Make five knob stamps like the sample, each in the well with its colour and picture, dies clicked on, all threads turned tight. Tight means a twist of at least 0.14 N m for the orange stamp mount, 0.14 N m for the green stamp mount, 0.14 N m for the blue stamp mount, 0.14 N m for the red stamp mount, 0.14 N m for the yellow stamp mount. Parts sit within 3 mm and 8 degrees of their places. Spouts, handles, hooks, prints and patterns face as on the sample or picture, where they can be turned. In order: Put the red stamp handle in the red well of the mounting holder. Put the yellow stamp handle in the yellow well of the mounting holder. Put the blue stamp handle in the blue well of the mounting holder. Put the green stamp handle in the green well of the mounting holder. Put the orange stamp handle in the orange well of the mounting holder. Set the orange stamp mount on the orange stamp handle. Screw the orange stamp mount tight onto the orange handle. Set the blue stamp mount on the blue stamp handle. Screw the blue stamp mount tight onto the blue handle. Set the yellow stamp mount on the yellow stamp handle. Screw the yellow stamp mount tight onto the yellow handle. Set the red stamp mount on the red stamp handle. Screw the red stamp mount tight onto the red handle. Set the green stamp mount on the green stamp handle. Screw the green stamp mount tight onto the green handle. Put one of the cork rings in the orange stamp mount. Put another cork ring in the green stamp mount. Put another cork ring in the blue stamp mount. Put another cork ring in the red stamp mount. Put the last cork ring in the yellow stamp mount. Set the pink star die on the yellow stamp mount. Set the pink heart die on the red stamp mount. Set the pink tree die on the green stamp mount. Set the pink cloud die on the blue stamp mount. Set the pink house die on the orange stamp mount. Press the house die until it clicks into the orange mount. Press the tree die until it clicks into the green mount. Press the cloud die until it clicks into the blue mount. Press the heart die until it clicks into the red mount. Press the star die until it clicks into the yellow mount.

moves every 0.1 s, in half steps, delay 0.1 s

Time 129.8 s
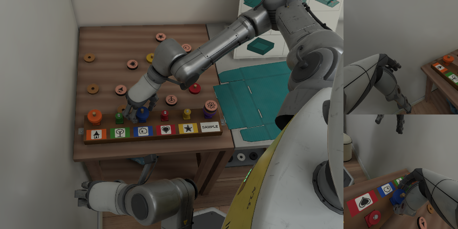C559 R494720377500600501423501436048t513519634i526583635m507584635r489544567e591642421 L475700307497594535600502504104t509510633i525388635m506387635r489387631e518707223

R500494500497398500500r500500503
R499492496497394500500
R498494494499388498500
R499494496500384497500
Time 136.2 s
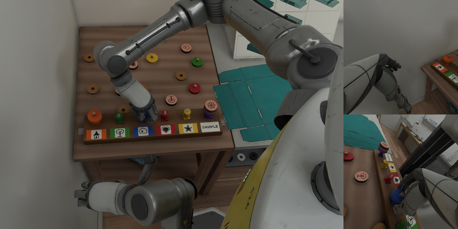C559 R493719377500600499585500448048t513519634i526583635m507583635r489543571e543635416 L475700307497594535600502504104t509510633i525388635m506387635r489387631e518707223

R502498499
R502498499502500499500
R500498497t500502500i500498500m500498500
R500498497502502499500t501505500i500495500m500495500
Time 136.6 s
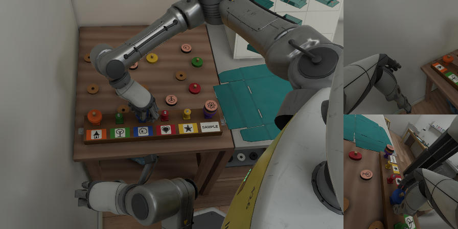C559 R493719378500600500586500449048t513519634i526582635m507583635r489543571e543635415 L475700307497594535600502504104t509510633i525388635m506387635r489387631e518707223

R500498497500506500500
R500498497500508500500t501504500i500495500m500495500
R502498499500514500500i500499500m500498500
R502498499500548500500t501511498i499495499m499495498r500500498
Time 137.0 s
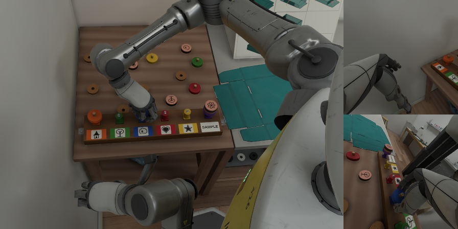C559 R493719377501600500583500444041t514522634i526578636m507579636r489543571e543636416 L475700307497594535600502504104t509510633i525388635m506387635r489387631e518707223

R503498498501586502500t502520495i499492498m499492497r500500497e560496524
R504498499500608500500t502521495i499490498m499491497r500500497
R504498499498612501500t501521495i499488498m500490497r500500497
R503498498500614503500t501520495r500500497e597486526
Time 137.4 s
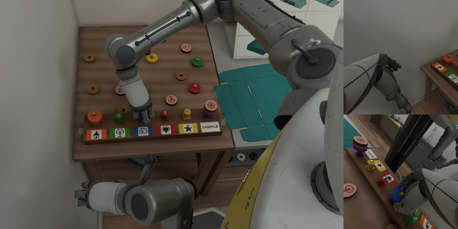C559 R493720377501600500529500404037t514525634i526578635m506578635r489543568e558635421 L475700307497594535600502504104t509510633i525388635m506387635r489387631e518707223

R503498498500612503500t501520495r500500497
R503498498500612503500t501520495r500500497
R502500499500610503500t501520495r500501497
R502498496500604503500t501520495r500501497e592522496
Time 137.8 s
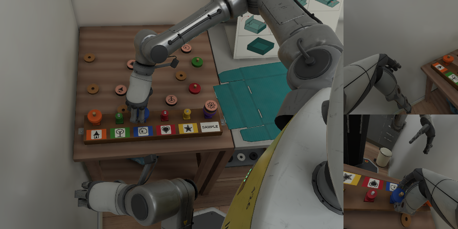C559 R493720377501600501461501408037t514524634i526578636m507578635r489543564e573632424 L475700307497594535600502504104t509510633i525388635m506387635r489387631e518707223

R503498495500598503500t501520495e599564480
R504498492500600503500t501520495r500501498
R502498493501606504500t501520495i498488497
R501498494502612503500t501520495r500501499
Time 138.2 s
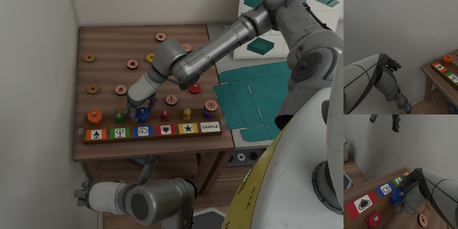C559 R493720377501600499406501465037t514524634i526578636m507577635r489545561e596649417 L475700307497594535600502504104t509510633i525388635m506387635r489387631e518707223

R500498497502614503500t501520495r500502499
R500498497502614503500t501520495
R500498497504614502500t501521495
R499498496503614500500t501520495
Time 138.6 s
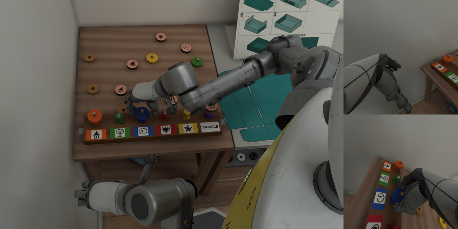C559 R493720377500600499409500543037t514524634i526578635m507577635r489547560e599678397 L475700307497594535600502504104t509510633i525388635m506387635r489387631e518707223

R499498496503614500500t500520495
R499498496502594499500t500521495
R501498494503562498500t500521495e443542438
R502498496503530498500t500521495
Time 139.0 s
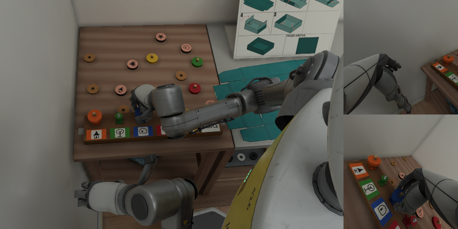C559 R493720377499600499450501587037t514524634i526578635m507577635r489547560e589693380 L475700307497594535600502504104t509510633i525388635m506387635r489387631e518707223

R500498497502512499500t500521495
Rt500521495
Rt500521495
Rt500520495i499489498m500491498
